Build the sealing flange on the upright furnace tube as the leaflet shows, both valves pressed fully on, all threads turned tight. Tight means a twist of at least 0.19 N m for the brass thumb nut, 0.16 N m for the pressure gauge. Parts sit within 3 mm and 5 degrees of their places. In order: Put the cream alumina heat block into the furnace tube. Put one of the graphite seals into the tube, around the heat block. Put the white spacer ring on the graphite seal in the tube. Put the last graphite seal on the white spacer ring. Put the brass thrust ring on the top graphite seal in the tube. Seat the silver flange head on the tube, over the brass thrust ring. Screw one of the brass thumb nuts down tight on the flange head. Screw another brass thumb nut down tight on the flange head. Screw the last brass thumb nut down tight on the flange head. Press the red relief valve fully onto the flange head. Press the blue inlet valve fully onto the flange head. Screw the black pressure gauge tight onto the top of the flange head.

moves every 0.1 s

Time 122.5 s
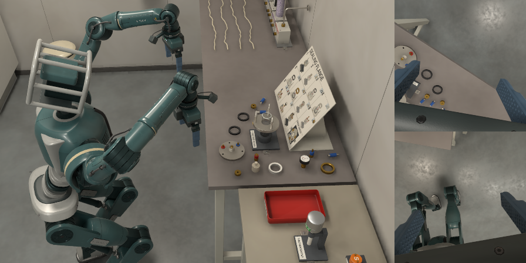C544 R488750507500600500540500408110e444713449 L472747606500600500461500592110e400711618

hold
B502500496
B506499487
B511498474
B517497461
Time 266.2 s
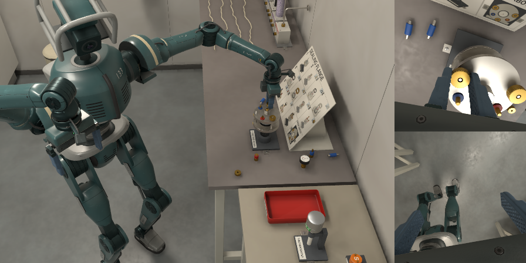C544 R420704436500600500431500427110e349666454 L571796595500600500501500400025e507729633

L501500500500557499500
L501500500500558499500
L501500500500557500500
L501500500500557500500
L501500500500558499500
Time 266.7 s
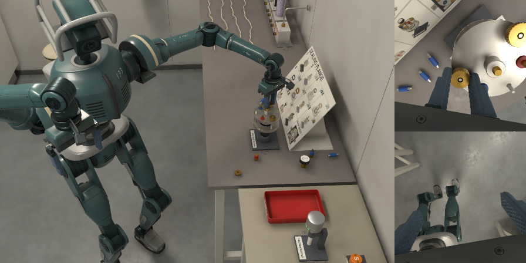C544 R420704436500600500431500427110e349666454 L571796595500600500414500448025e507729633

L501500500500559499500
L501500500500557500500
L500500500500558500500
L500500500500558499500
L500500500500557499500
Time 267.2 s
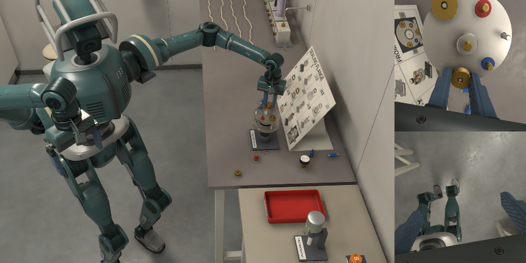C544 R420704436500600500431500427110e349666454 L571796595500600500412500548025e507729633

L500499500500557500500
L500499500500557500500
L500499500500558499500
L500499500500557499500
L500499500500557500500
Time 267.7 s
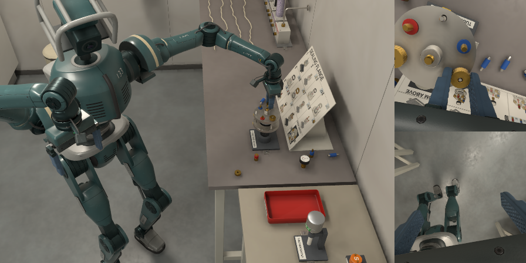C544 R420704436500600500431500427110e349666454 L571796595500600500497500600025e507729633

L500499500500554500500
L500499500500535500500
L500499500500513500500
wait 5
L500498500
hold
hold
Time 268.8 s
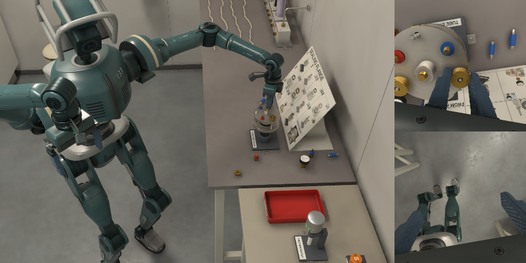C544 R420704436500600500431500427110e349666454 L571796595500600500537500593025e507729633

L500498500500500500510
L500498500500500500508
hold
hold
L500501500500488500500
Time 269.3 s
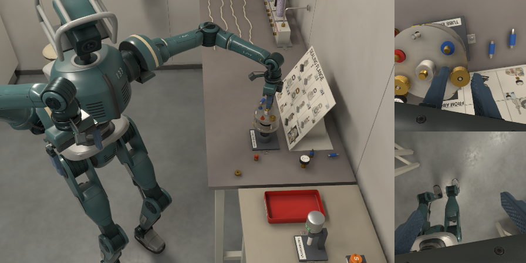C544 R420704436500600500431500427110e349666454 L571795595500600500536500593033e507729633

L500501500500467500500
L499500500500451500500
L499500500500445500500
L500500500500444500500e502496500
L500500500500443500500
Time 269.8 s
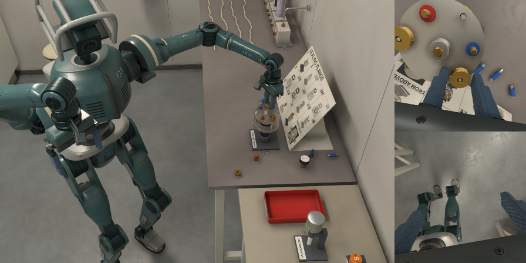C544 R420704436500600500431500427110e349666454 L571796595500600500457500590033e507729633

L501499500499444500500
L500501501499445500500
L500500500500444500500
L499500500500443500500
L500500500500444500500
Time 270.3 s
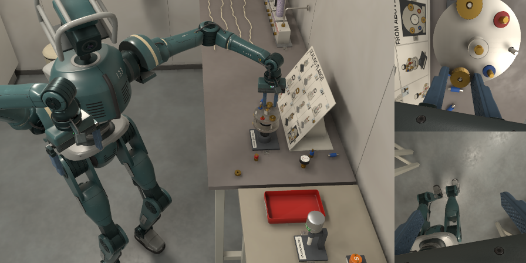C544 R420704436500600500431500427110e349666454 L571795595500600500400500501033e507729633

L500500500500444500500
L500500500499444500500
L500500500499444500500
L500500500500444500500
L500500500500444500500
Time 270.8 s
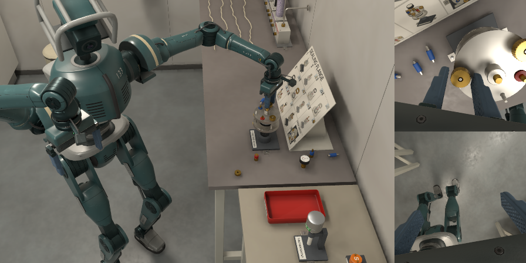C544 R420704436500600500431500427110e349666454 L571795595500600500446500416033e507729633

L500500500500443500500
L500500500500443500500
L500500500500444500500
L500500500499444500500
L500500500499456500500
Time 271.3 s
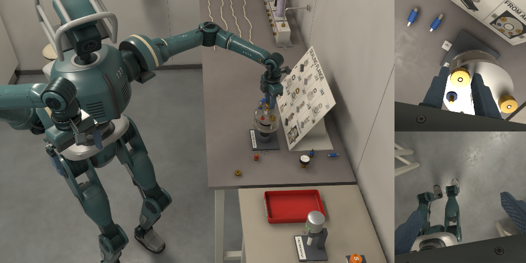C544 R420704436500600500431500427110e349666454 L571795595500600500543500410033e507729633

L500500500500478500500
hold
hold
L500500500500500500467
hold
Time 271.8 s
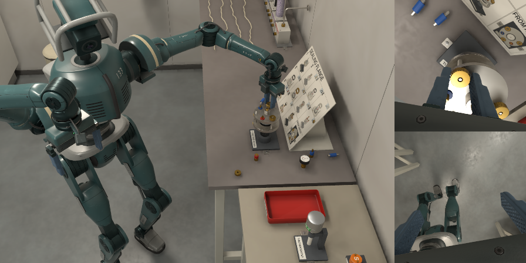C544 R420704436500600500431500427110e349666454 L571795595500600500553500415025e507729633

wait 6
L500501500
hold
hold
L500501500500524500500
L500501500500547500500
L500501500500557500500
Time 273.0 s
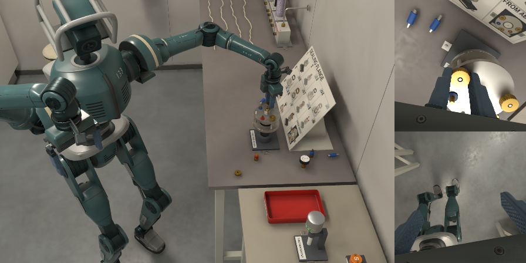C544 R420704436500600500431500427110e349666454 L571795595500600500522500403025e507729633

L500501500500557500500
L500501500500558500500
L500501500501557500500
L500501500501558500500
L500501500500558500500
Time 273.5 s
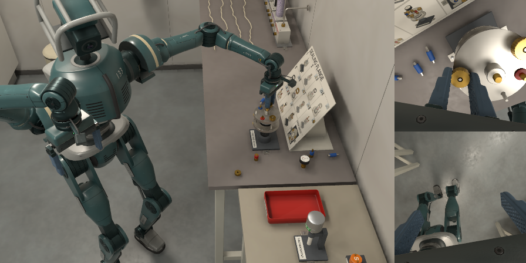C544 R420704436500600500431500427110e349666454 L571795595500600500428500431024e507730633

L500501500500559500500
L500501500500558500500e500497501
L500501500500556500500
L500501500500551500500
L500501500500539500500
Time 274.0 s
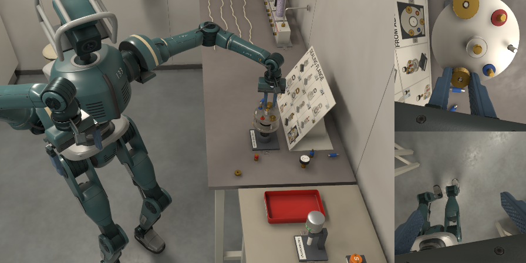C544 R420704436500600500431500427110e349666454 L571796595500600500403500523025e507729633

L500501500500526500500
L500501500500513500500
hold
hold
L500501500500502500510
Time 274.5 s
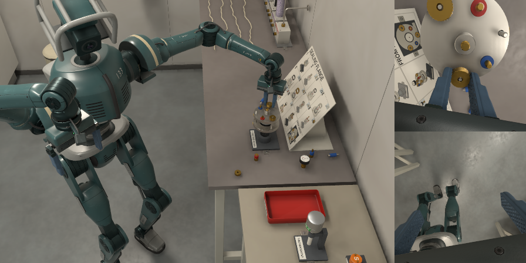C544 R420704436500600500431500427110e349666454 L571796595500600500410500544025e507729633

L500501500500502500509
hold
hold
hold
hold
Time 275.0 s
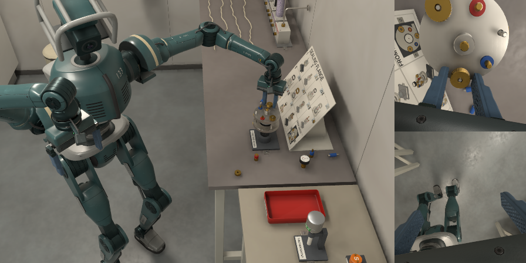C544 R420704436500600500431500427110e349666454 L571796595500600500411500546034e507729633

L500488500
L500478500500499500500
L497476495500496499500
L492481487500491500511
L485485474500483500500
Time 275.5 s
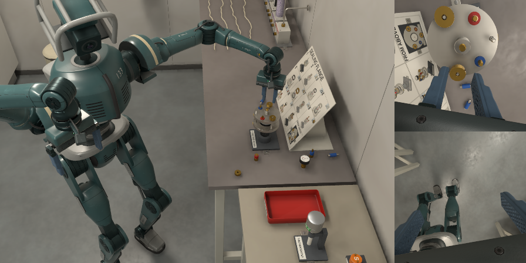C544 R420704436500600500431500427110e349666454 L569786591500600500407500537034e507727634

L478487461500474500500
L474489455500468500500
L474492455500465501500
L474498456500463501500
L476503459500463500500e509505486
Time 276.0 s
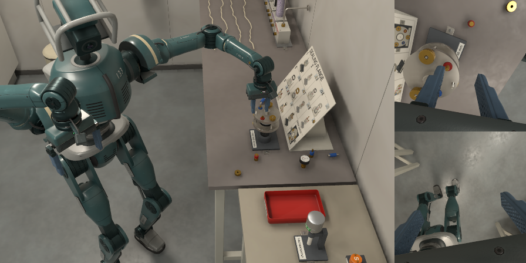C544 R420704436500600500431500427110e349666454 L555783569500600501402500479045e510730629

L478510462499463500500e509505485
L479518465499462500500
L481527469500462500500
L483532473500463500500
L484534474499463500500
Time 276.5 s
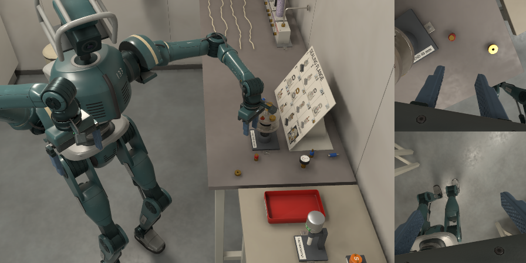C544 R420704436500600500431500427110e349666454 L545795552500600500437500422045e514735621

L484536474499463500500
L484537473500463500500
L483540472500463500500
L484542474500465500500
L486544477499468500500
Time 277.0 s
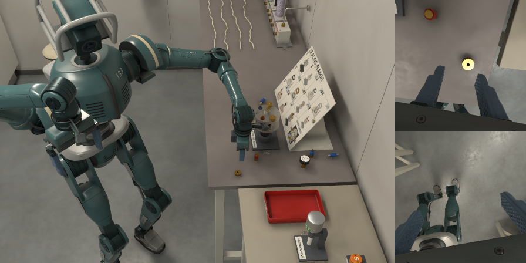C544 R420704436500600500431500427110e349666454 L536816538500600501497501400045e516746610

L491538485499475500500
L495530492500483500500
L498516497500492499500
L499506499
L500500500500500500500
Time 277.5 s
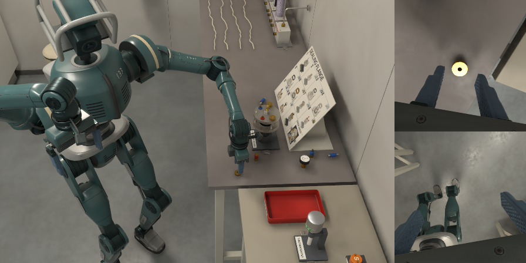C544 R420704436500600500431500427110e349666454 L534826534500600500518500402045e515752605

hold
hold
L500500499500496500500
L501500499500493500500
L501500499500494500500
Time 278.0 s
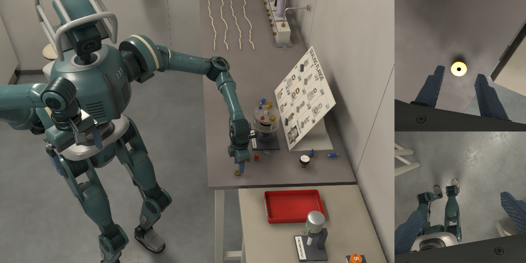C544 R420704436500600500431500427110e349666454 L535826534500600500524500403045e515753604

hold
hold
hold
L498511501
L496521502
L497525501
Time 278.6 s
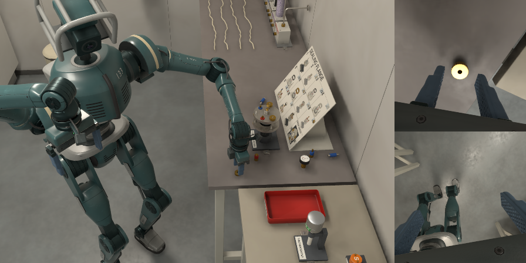C544 R420704436500600500431500427110e349666454 L534830535500600500525500403045e515754604

L499520500
L500512500
L500504500
hold
L500500500499500500460
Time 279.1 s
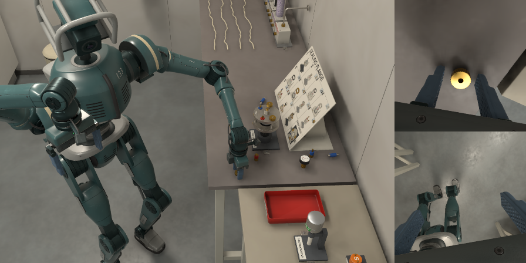C544 R420704436500600500431500427110e349666454 L533836534500600500525500403045e514757603

L500500500500500500460
L500500500500500500460
L500500500500500500464
hold
hold
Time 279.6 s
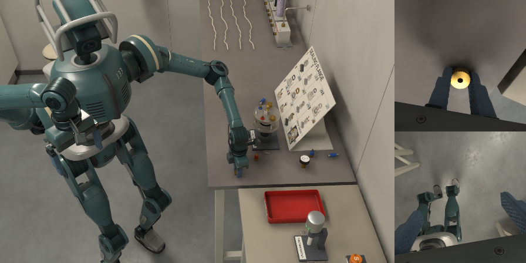C544 R420704436500600500431500427110e349666454 L533836535500600500525500403024e514757603

hold
hold
L500491500500499500500e503493502
L501482502500497500500
L504472509500491500500
L506466517500484500500
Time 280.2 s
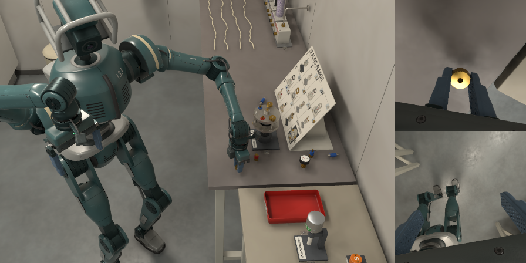C544 R420704436500600500431500427110e349666454 L534830536500600500531500405024e515753606

L510461523500478500500
L511460526500473500500
L512459529500469500500
L512458529500467501500
L512459529500466501500
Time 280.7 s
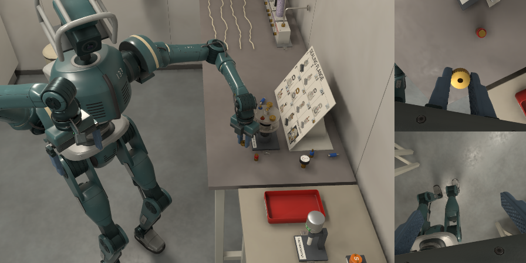C544 R420704436500600500431500427110e349666454 L541806551500600500577500436024e513742619

L512460528500466500500
L511462528500466500500
L512462529500466500500
L514466533500467500500
L517472538500468500500
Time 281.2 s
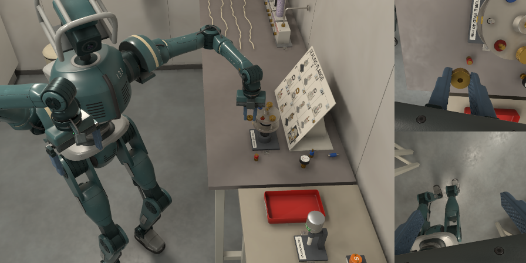C544 R420704436500600500431500427110e349666454 L547787568501600500600499492024e509731631

L520481541500472501500
L520489540500476500500
L516499533500482500500
L510506521500489500500
L505506510500495500500
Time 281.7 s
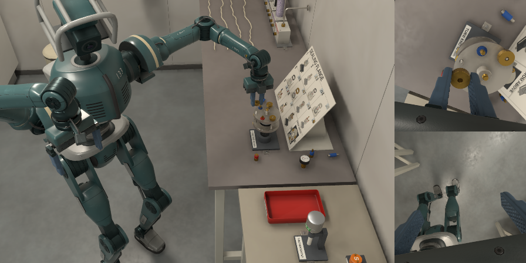C544 R420704436500600500431500427110e349666454 L555784584500600500597500526024e503725638

hold
hold
L500500500501500500500
hold
hold
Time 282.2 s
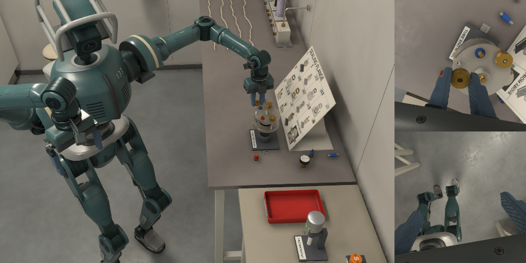C544 R420704436500600500431500427110e349666454 L556785584500600500596500527024e503725638

L500509499
L500518499499500500500
L499519499
L500513499
L500510499
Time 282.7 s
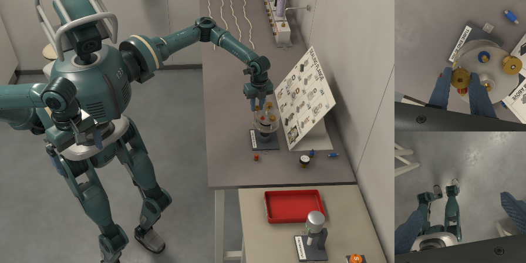C544 R420704436500600500431500427110e349666454 L556792584500600500596500527024e504726638

L500509500
L500509500
L500510500
L500506500
hold
hold
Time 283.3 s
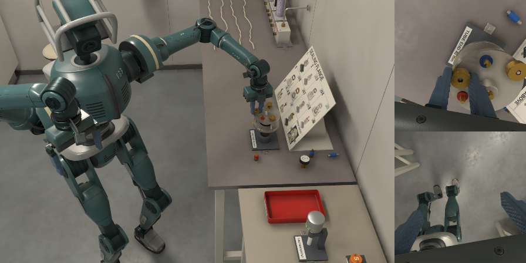C544 R420704436500600500431500427110e349666454 L555795584500600500596500527024e504727637

hold
L500502500500522500500
L500502500500545500500
L500502499500555500500
L499502499500556500500
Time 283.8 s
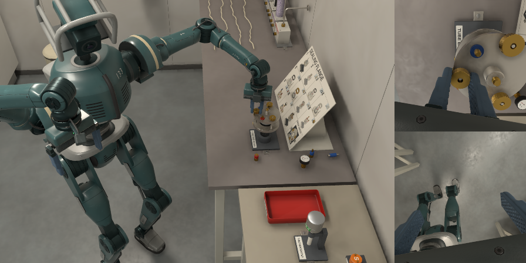C544 R420704436500600500431500427110e349666454 L555795584500600500595500467024e504727637

L499502500500557500500
L499502500500556500500
L499502500500557500500
L500502500501556500500
L500502500500556499500
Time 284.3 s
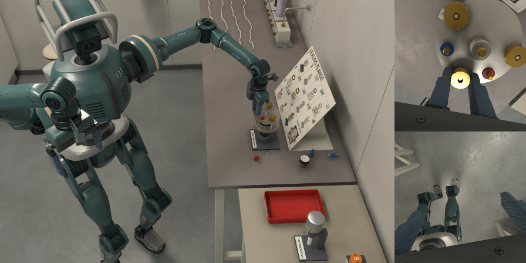C544 R420704436500600500431500427110e349666454 L555795584499600500533500406024e504727637

L499502500500557499500
L499502500501556500500
L499502500501557500500
L500502500501556500500
L500502500501557500500
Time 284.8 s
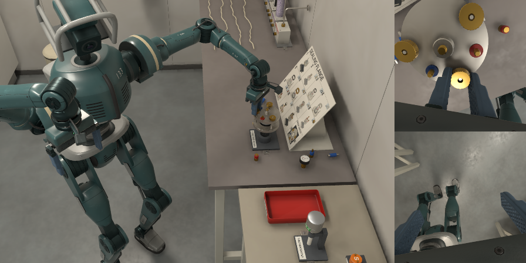C544 R420704436500600500431500427110e349666454 L555795584500600500430500428024e504727637

L500502500500556500500
L500502500500556500500
L500501500501556500500
L500501500501556500500
L500501500500556500500
